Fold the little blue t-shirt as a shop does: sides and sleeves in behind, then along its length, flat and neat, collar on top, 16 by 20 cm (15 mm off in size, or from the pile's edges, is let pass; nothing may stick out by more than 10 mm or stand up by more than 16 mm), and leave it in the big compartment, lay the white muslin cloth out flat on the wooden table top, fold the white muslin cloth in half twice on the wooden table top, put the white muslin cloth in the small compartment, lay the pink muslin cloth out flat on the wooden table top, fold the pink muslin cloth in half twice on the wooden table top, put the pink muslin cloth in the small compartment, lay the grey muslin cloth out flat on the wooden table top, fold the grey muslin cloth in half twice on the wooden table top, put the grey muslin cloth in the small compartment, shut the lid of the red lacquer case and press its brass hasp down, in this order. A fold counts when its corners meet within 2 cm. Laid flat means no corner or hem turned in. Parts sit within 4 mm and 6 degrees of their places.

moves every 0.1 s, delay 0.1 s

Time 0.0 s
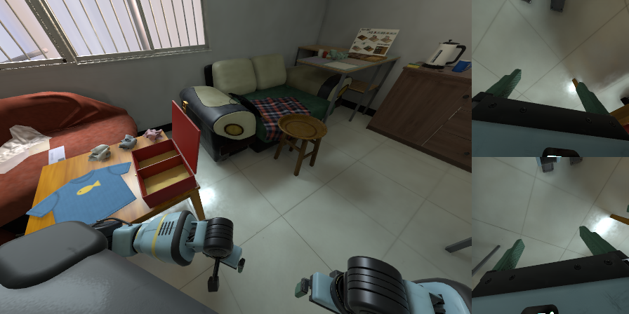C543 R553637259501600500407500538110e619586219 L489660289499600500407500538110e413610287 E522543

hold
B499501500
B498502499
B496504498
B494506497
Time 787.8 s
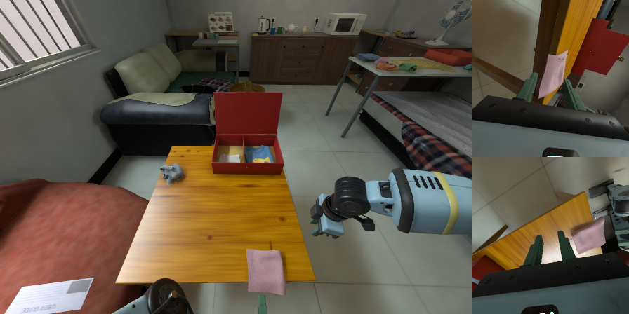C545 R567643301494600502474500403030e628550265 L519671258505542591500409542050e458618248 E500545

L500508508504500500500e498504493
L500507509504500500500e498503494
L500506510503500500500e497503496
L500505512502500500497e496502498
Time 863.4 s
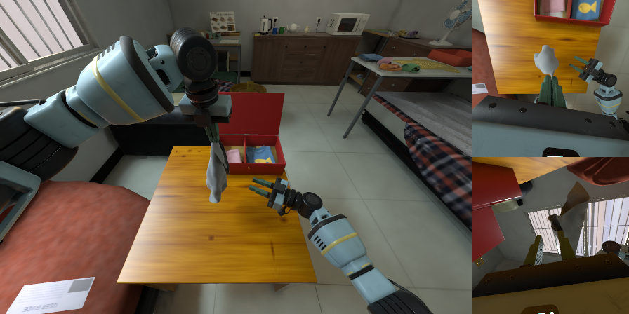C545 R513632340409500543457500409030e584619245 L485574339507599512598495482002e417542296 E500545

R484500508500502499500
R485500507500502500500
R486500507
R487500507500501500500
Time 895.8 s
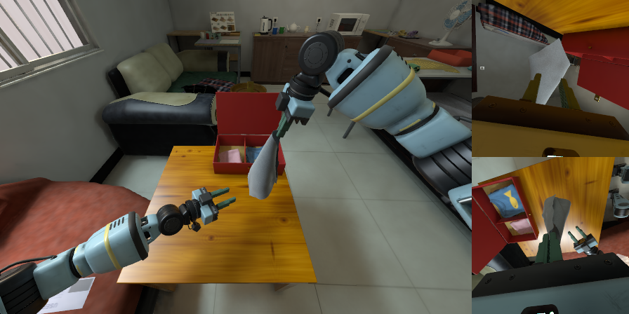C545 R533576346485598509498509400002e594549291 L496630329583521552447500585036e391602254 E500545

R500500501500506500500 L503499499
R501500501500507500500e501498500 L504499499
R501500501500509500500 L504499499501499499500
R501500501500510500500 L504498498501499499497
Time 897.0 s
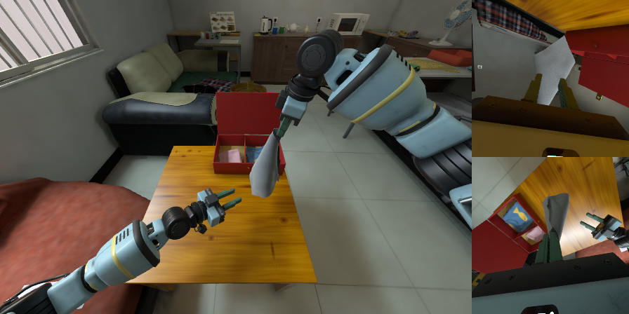C545 R534576347490598514458509409002e594549291 L501628327582520554445500584033e399612246 E500545

R501500501500509500500 L505499499
R501500501499510500500 L505498498
R501500501499510500500 L505499498500499500500
R500500501500510500500 L505499498501499500497
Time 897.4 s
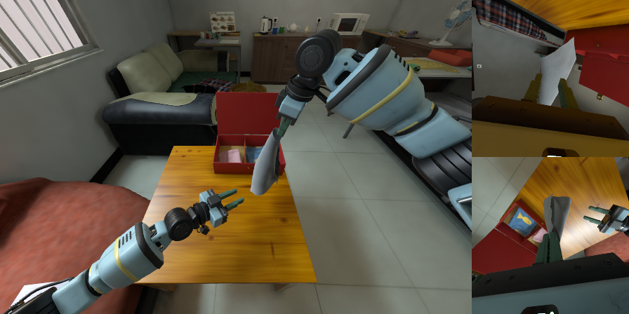C545 R535576348492599515446508416002e593549291 L504628326582519555444500583033e402614244 E500545

R500500500500510500500e500498500 L506498498
R501500500500509500500 L505499499
R501499501500509500500 L505499499
R501500501500510500500 L505499498500499499500
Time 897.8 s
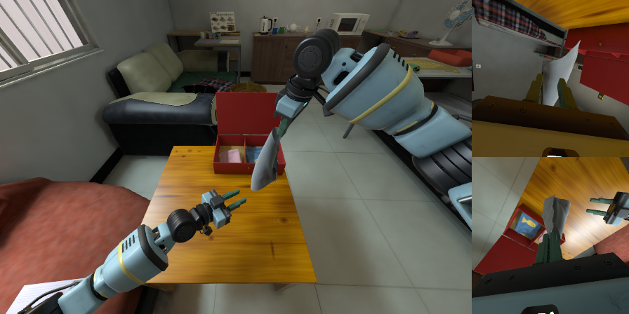C545 R535576348494599516434508425002e593548292 L506627326581519555444500583030e405616243 E500545

R501500501500510500500 L506499498
R501500501500509500500 L506499499
R501501501500510500500 L505499499
R500501501500510500500 L505499498
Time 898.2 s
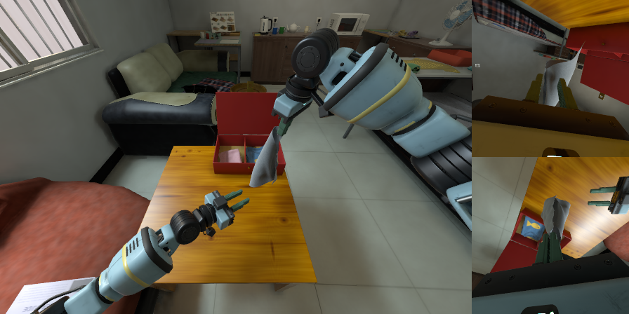C545 R536576348496598517424508436002e592548292 L508627325581518556443500582030e408618241 E500545

R500500500500509500500e501493500 L505499498
R501499500500509500500e502488500 L506498499
R501499501500510500500 L506498499
R501500501500509501500 L505499498
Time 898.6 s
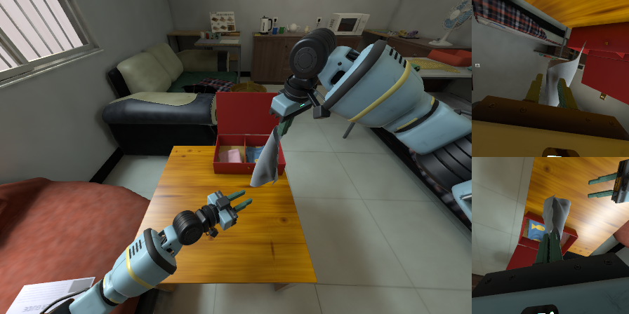C545 R536576349499598518415509448002e593545292 L511626324581518556443500582030e411619240 E500545

R500501500499507500500 L504500499500499499500
R500500500500504500500 L503500499
R500500501500502500500
hold
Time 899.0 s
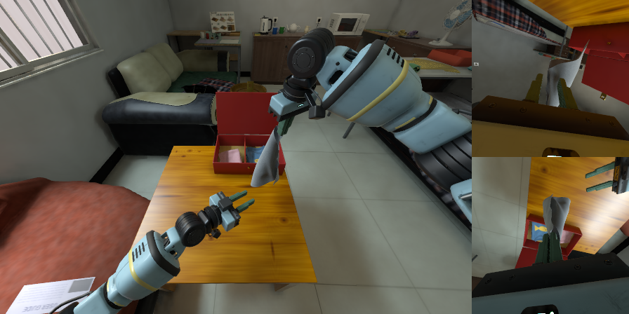C545 R536576349500598517412508454002e592546292 L512626324581517556443501582030e412620239 E500545

R500500500
hold
hold
hold
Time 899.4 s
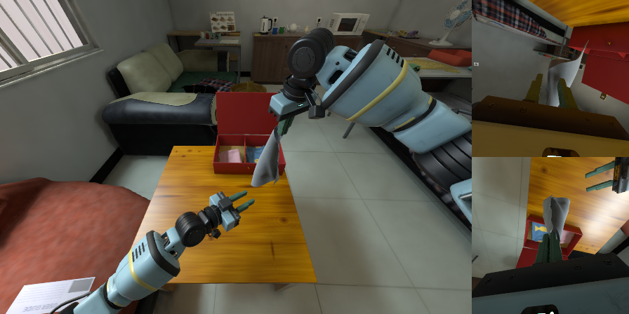C545 R536576349500599517412508454002e592546292 L512626324581517556443501582030e412620239 E500545

hold
hold
hold
hold
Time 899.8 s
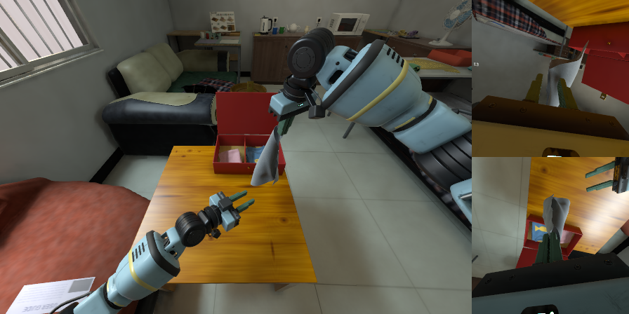C545 R536576349500599517412508454002e592546292 L512626324581517556443501582030e412620239 E500545

hold
hold
hold
hold
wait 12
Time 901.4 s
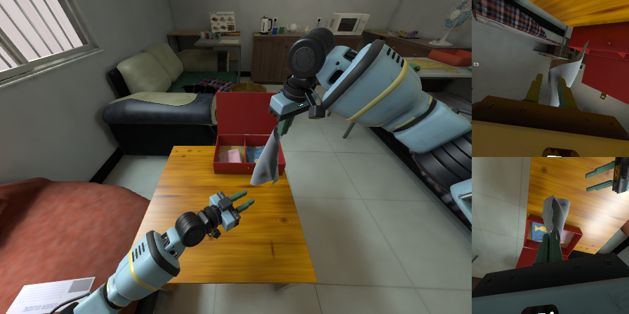C545 R536576349500599517412508454002e592546292 L512626324581517556443501582030e412620239 E500545

hold
hold
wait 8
L502500502
L505501503501500500497
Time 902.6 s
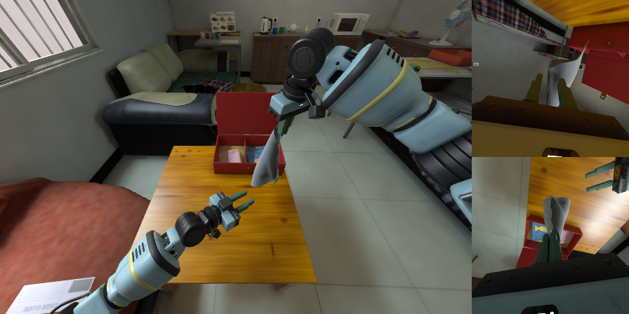C545 R536576349500599517412508454002e592546292 L512626324581517556443501582030e413620239 E500545

L509502505
L511502507
L512502508
L512502508
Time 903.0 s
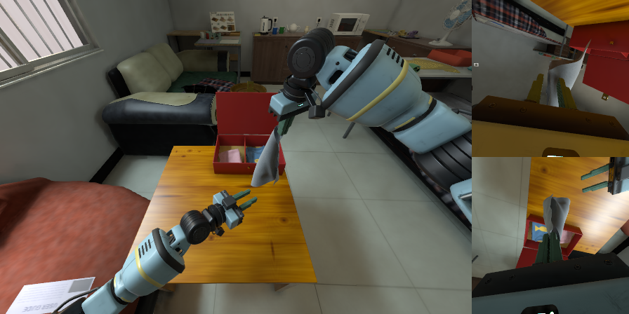C545 R536576349500599517412508454002e592546292 L516627327581517556443500582027e417620242 E500545

L513502508
L513503508499500501497
L513502508
L513503508500500500500
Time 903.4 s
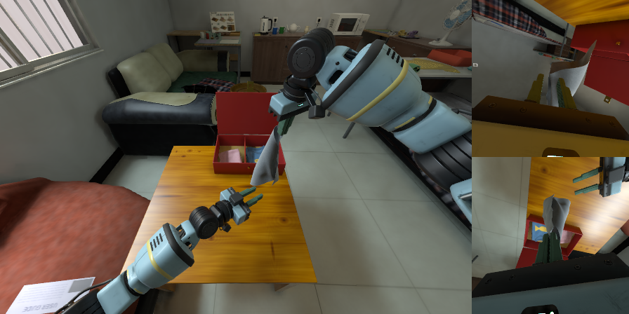C545 R536576349500599517412508454002e592546292 L522628330581518556443500582024e423620246 E500545

L513503508
L513502508
L512502508
L511502508500500500497
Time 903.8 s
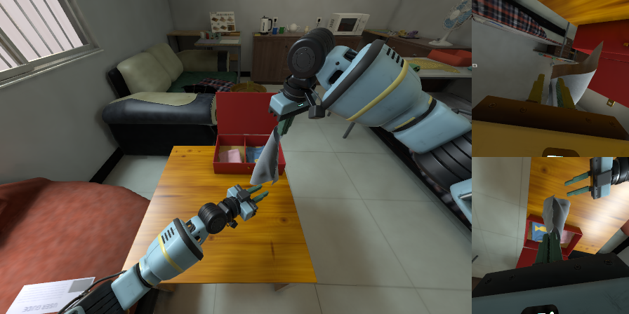C545 R536576349500599517412508454002e592546292 L528629334581517556443500582024e428619250 E500545

L509502506
L506501504
hold
L501500500
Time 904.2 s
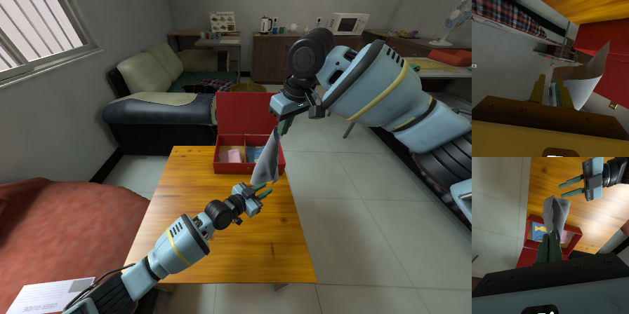C545 R536576349500599517412508454002e592546292 L531630336581517556443500582021e430618253 E500545

hold
hold
hold
hold
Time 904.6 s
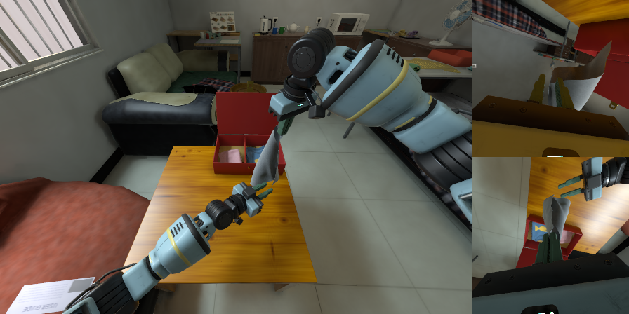C545 R536576349500599517412508454002e592546292 L531630336581517556443500582021e430618252 E500545

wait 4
L501501501
L503501503
L506501505
L508502506500500500497
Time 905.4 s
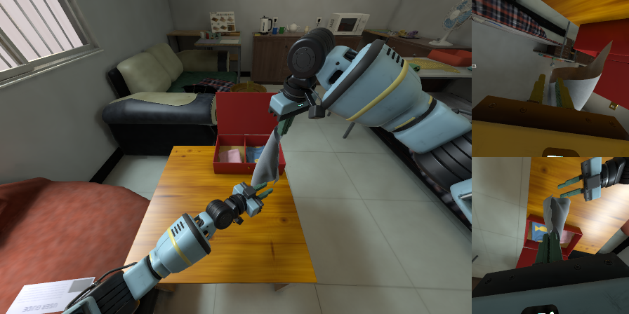C545 R536576349500599517412508454002e592546292 L532630337581517556443500582021e431618254 E500545

L509502506
L510502506
L510501506
L509502506
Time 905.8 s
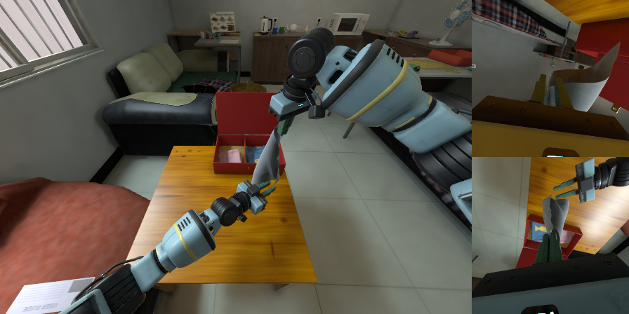C545 R536576349500599517412508454002e592546292 L536631340581517556443500582018e435616257 E500545

L509503506
L508502507500500500497
L507501505
L505500503
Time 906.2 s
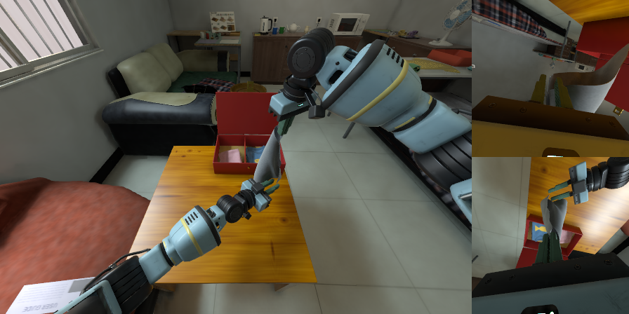C545 R536576349500599517412508454002e592546292 L540632342581517556443500582018e438614261 E500545

hold
hold
hold
hold
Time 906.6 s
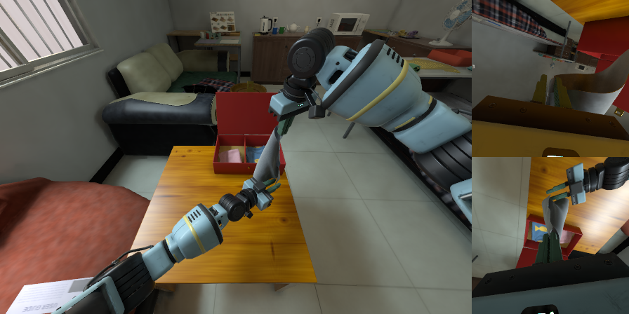C545 R536576349500599517412508454002e592546292 L541632343581517556443500582015e439613261 E500545

hold
hold
hold
hold
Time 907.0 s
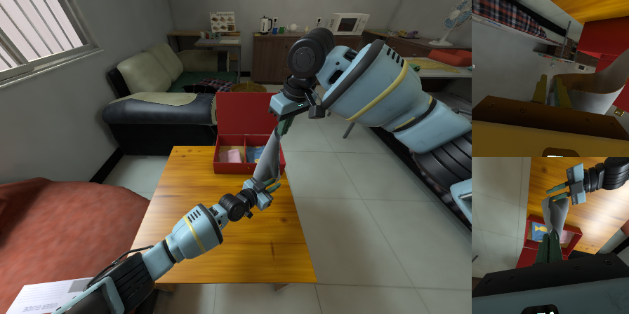C545 R536576349500599517412508454002e592546292 L541632343581517556443500582015e439613261 E500545

hold
hold
hold
hold
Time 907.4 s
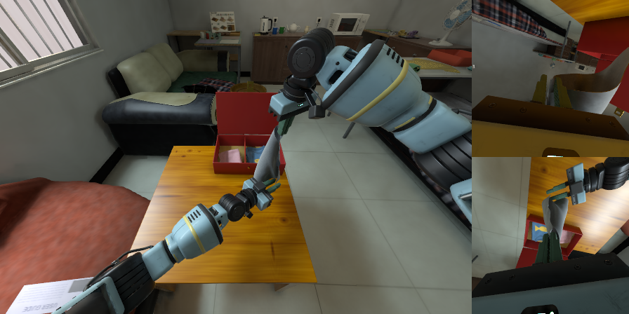C545 R536576349500599517412508454002e592546292 L541632343581517556443500582015e439613261 E500545

L500501500500500500497
hold
L500500500
L500500500500500500497
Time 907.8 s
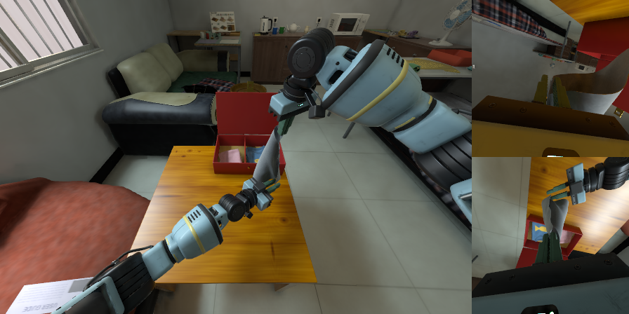C545 R536576349500599517412508454002e592546292 L541632343581517556443500582012e438613262 E500545

hold
hold
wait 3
L500499500500500500503
L500500500500500500503
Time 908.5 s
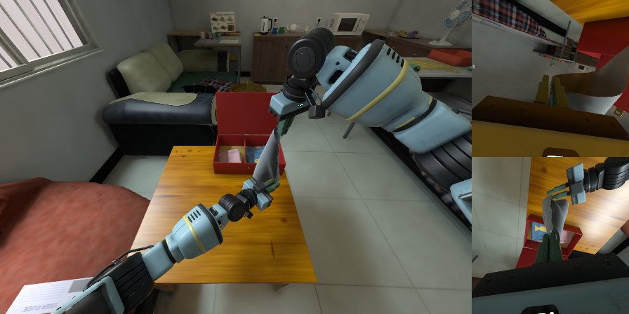C545 R536576349500599517412508454002e592546292 L541632343581517556443500582009e439613262 E500545

L500500500500500500495
L500500500
hold
L500500500500500500495
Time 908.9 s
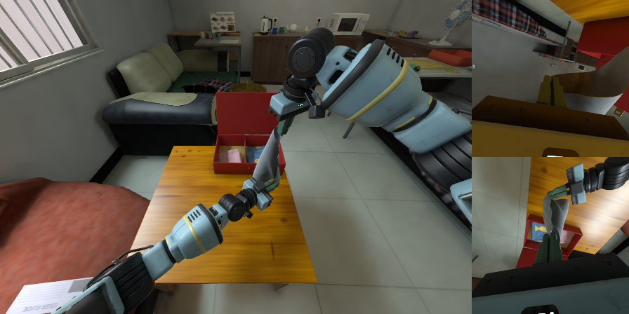C545 R536576349500599517412508454002e592546292 L541632343581517556443500582004e439613261 E500545

hold
hold
L500500500
hold
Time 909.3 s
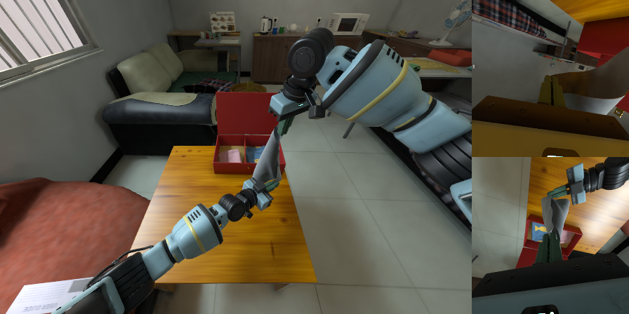C545 R536576349500599517412508454002e592546292 L541632343581517556443500582002e439613261 E500545

hold
hold
hold
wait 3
R501501500500501502500 L497500500499501501500
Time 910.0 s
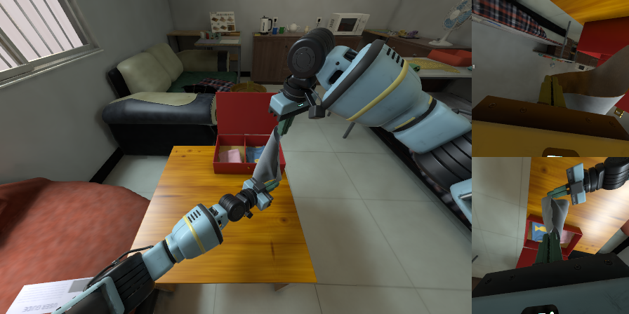C545 R536576349500599517412508454002e592546292 L541632343581517556443500582002e439613261 E500545

R503502500500502504500 L492499499499502502500
R506503499500504506500 L487498499498503503500
R507503499500505508500 L483498498498504504500
R507504499499505510500 L481497498498505505500
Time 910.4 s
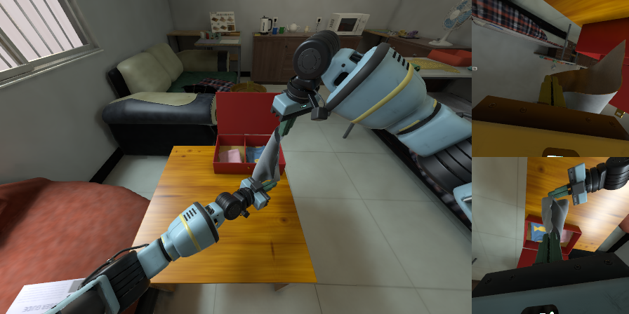C545 R538577349494598518409502458002e596548290 L537631343582521553446500584002e432612263 E500545

R508505499499505511500e518508491 L480498499497505505500
R508505499499505510500 L481497499497505505500e478489509
R507504500499505510500 L483497499497505505500
R506504500500505511500 L484497499497505505500
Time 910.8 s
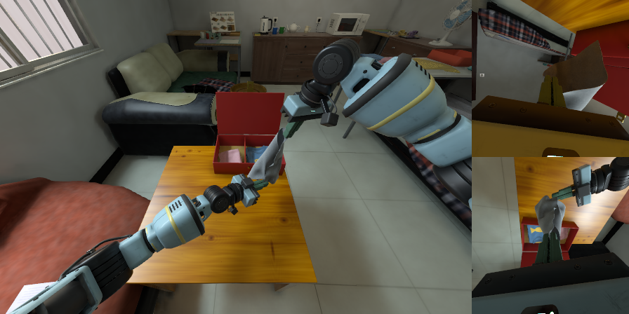C545 R541580348480597517407487465002e603552286 L528630342584530546452499588002e422607267 E500545

R507505500500506510500 L486497499497505505500
R506504500498506509500 L488497500497505505500
R505504500497506509500 L489496500498504505500
R505505500496507508500 L490496500498504505500
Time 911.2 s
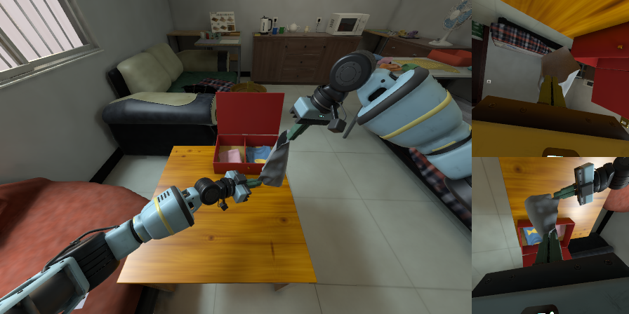C545 R544581348468593518407473473002e609557283 L522629342584538539458500591002e416602271 E500545

R505504500496508507500 L491496500498503506500
R505504500495508507500 L491496501499503506500
R504504500495508507500 L492496501499503506500
R504504500495507507500 L492496501498503505500
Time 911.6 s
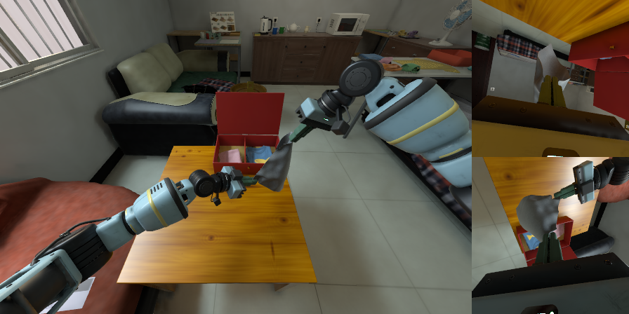C545 R546583348460590516409461486002e611560280 L518627342582546534462498593002e413598274 E500545

R504504500495507507500 L492496501498503505500
R504504500495508507500 L493497501499504506500
R504504500495508507500 L493496501499504506500
R504504500495508507500 L493496502498503506500
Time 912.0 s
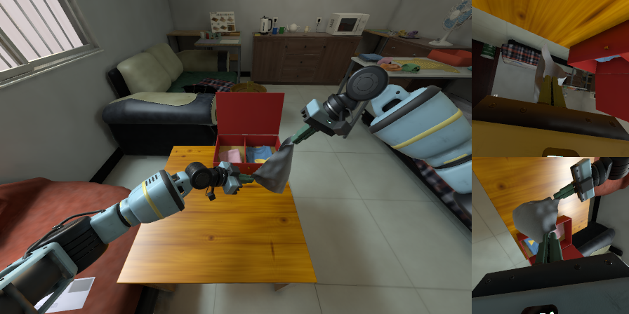C545 R548585348452587515413452500002e613562278 L515625343580553529467497594002e412594277 E500545

R503504501495508507500 L494495502498503505500
R503504501495508507500 L494495502499503505500
R504504500495508507500 L494495501499503506500
R504504500495508507500 L494495502498503506500
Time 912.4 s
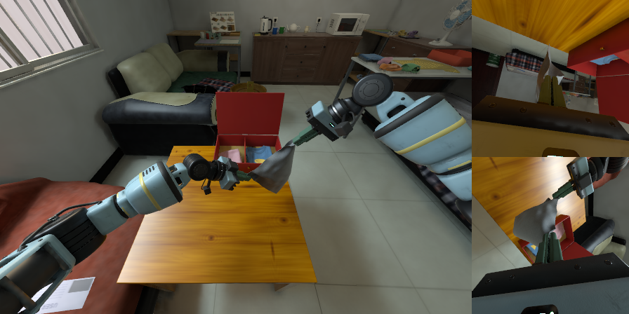C545 R549587348445582515419443515002e615565275 L512623343576560524472497596002e411590280 E500545

R503504500495507507500 L495495502498503506500
R503505500495507507500 L495495502499503506500
R503504500495508507500 L495495502499503505500
R504504500496508507500 L496494502498504505500
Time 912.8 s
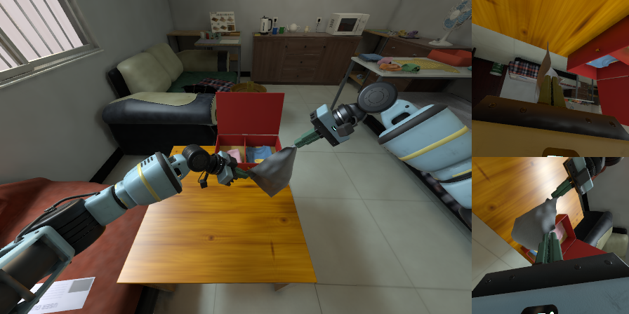C545 R550589348438577515428437528002e617568273 L509621344571567520476497597002e412586283 E500545

R504504500496508507500 L496494502498504506500
R504505500495508507500 L496493502499503506500
R503505500494507507500 L496494502499503506500
R503504501494506507500 L497494502499503507500
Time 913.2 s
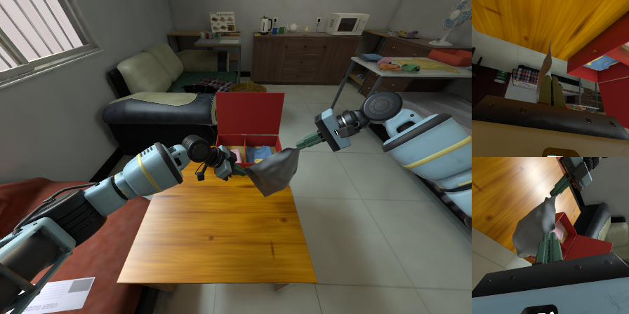C545 R552591348433572518439432541002e619571269 L507618345566573515481497598002e414581286 E500545

R504505501494505507500 L497493502499503508500
R504505500493505508500e503503495 L496492503499503508500
R504505500493505508500 L496492503499503508500
R504505501493505508500 L497492503499503508500
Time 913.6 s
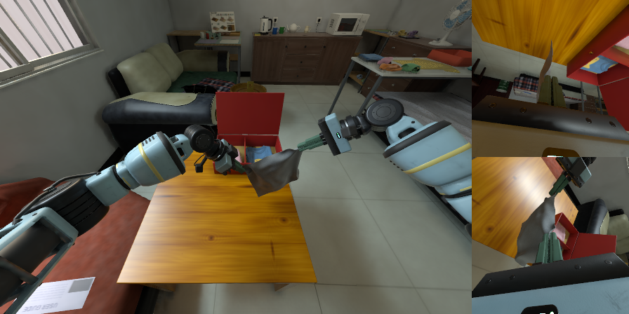C545 R554593348426565517451430552002e620573268 L506615346558581511486497599002e417575289 E500545

R503505501493505508500 L497491503499503508500
R503506501493505508500 L497490503499503508500
R504506501494505508500 L497491503498503508500
R504505501494505508500 L497491503498503508500
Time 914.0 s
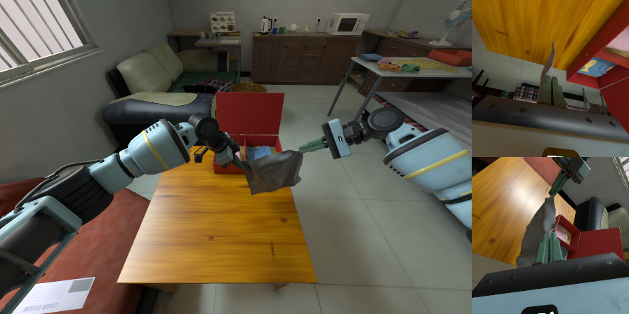C545 R555596348420558517463431563002e620576266 L504611347548587507491497600002e421569293 E500545

R504506500493505508500 L498489503499503508500
R503506500493505508500 L498489504499503508500
R503506501493505508500 L498489504499503508500
R504506501494505507500 L498489504499503508500
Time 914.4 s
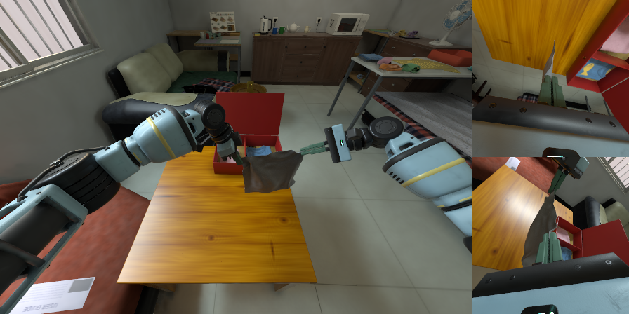C545 R557598349415549518477434572002e620579264 L503606349538593503496499600002e427563295 E500545

R503505501494504507500 L498490503499503507500
R503504501495503506500 L499492502499503506500
R502503501497502504500 L499495502500502504500
L500497501
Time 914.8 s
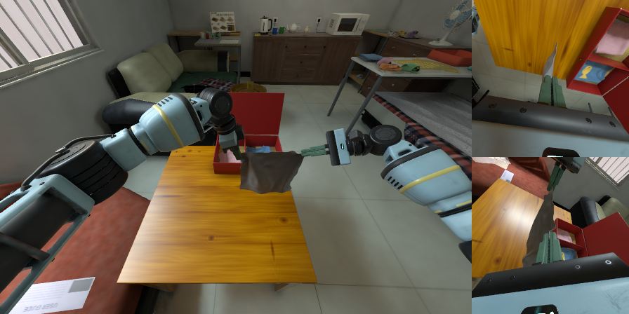C545 R558601349412543519487439578002e619581263 L503602350529596500500500600002e432558297 E500545

hold
hold
hold
hold
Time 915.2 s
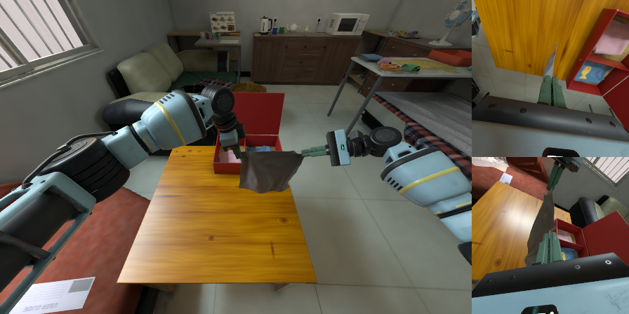C545 R558601349411542519488439578002e619581263 L503602350528596500500500600002e433558297 E500545

hold
hold
hold
hold
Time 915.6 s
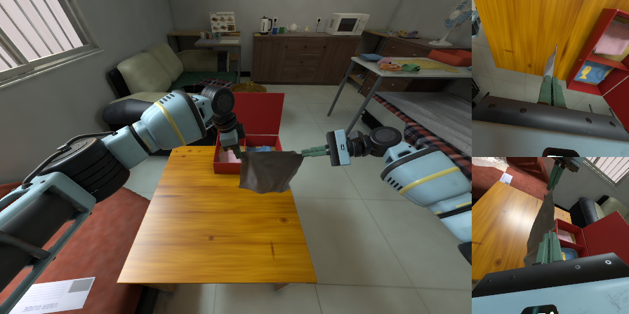C545 R558601349411542519488439578002e619581263 L503602350528596500500500600002e432558297 E500545

hold
hold
hold
hold
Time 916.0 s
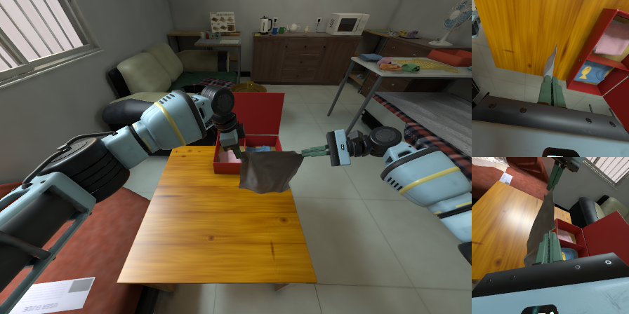C545 R558601349411542519488439578002e619581263 L503602350528596500500500600002e432558297 E500545

hold
hold
hold
hold
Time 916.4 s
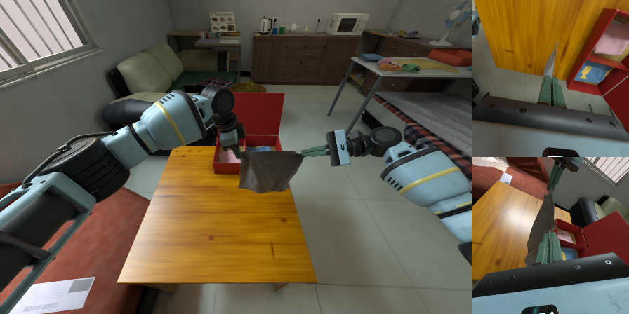C545 R558601349411542519488439578002e619581263 L503602350528596500500500600002e432558297 E500545

hold
hold
R500503501 L499503501501500501500
R500506502499501500500 L499505503503500501500
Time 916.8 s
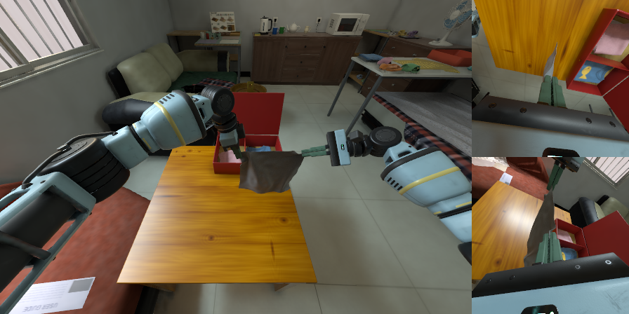C545 R558601349411542519488439578002e619582263 L503602350528596500500500600002e432558297 E500545

R499510503 L499508504505500501500e495500500
R499513503499501501500 L498511505506500501500
R499515503 L498512504507500501500
R500515503499501501500 L498514503507500502500
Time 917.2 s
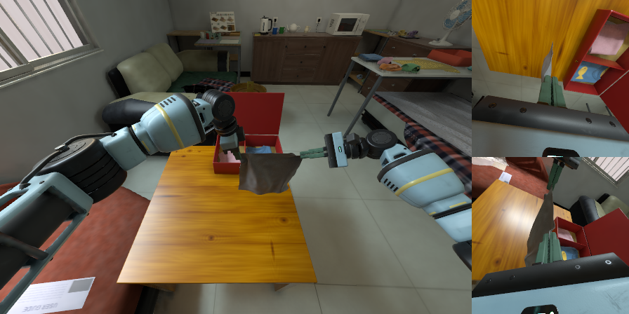C545 R558606350411542520489440579002e617584263 L502606352526596508500492600002e430559296 E500545

R500515502 L499513502508500502500
R500515500499500501500 L499514500508500502500
R500514499 L499514498506500501500
R500514498 L500514497505500500500
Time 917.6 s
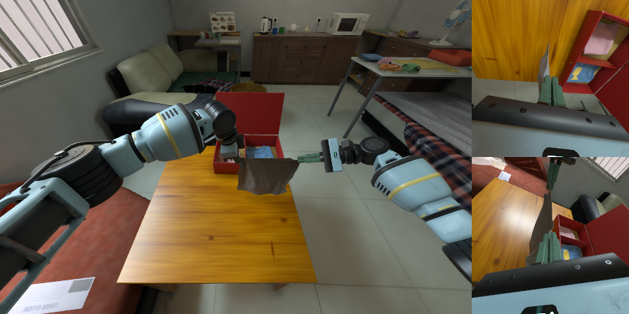C545 R558612350411541519490441580002e615586264 L502612353523595519500481598002e427562295 E500545

R500514496 L500513496504500500500
R500514493500499500500 L500513493504500500500
R500513491e503502495 L500512491504500500500
R500512491500499500500 L500512490503500500500
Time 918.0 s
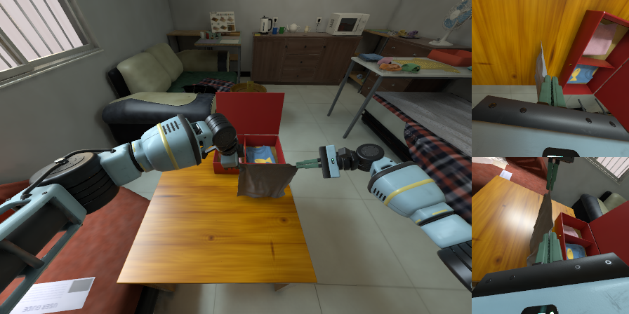C545 R558618348410541518489441580002e615588262 L502618350523594525500474597002e424566294 E500545

R501510490501499500500 L500511489503500500500
R501510488501499501500 L500510488503500500500
R500509487501499501500 L500509488503500500500
R500509487501499500500 L500509488503500500500
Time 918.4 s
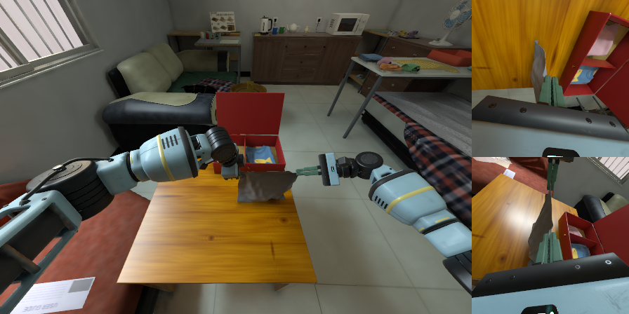C545 R558623343410540517489440579002e617591257 L501623345523593529500470595002e421569292 E500545

R500509488501499500500 L500509487503500500500
R500509488501499501500 L500509487503500500500e493503498
R500509488502498501500 L500509488503500500500
R500509488502498500500 L500509489
